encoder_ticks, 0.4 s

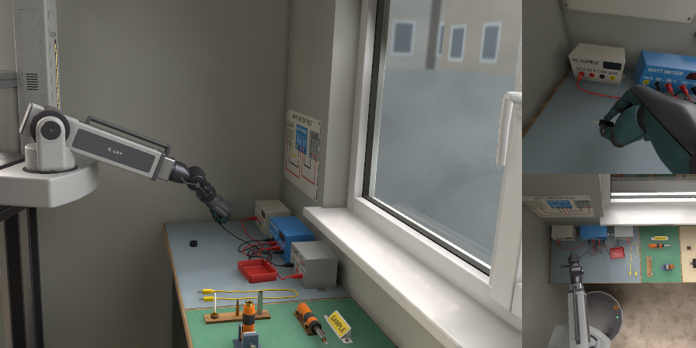R joints -31 68 23 20 -32 22, 515 362 64, -21 47 -86, 98 13 -16, 0, tips 15 38 122, 17 60 122, 7 33 70, -8 29 64, -17 31 57. Torso joints 690. Base. Camera 857 -1565 678, -10 97 -22, 99 11 4
1698,2817,23,2276,1688,2293,0,15,38,122,17,60,122,7,33,70,-8,29,64,-17,31,57,690,0,0,2048

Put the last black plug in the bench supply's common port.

1636,2832,35,1966,1674,2811,1,19,55,115,19,44,117,7,33,70,-8,29,63,-16,31,58,690,0,0,2048
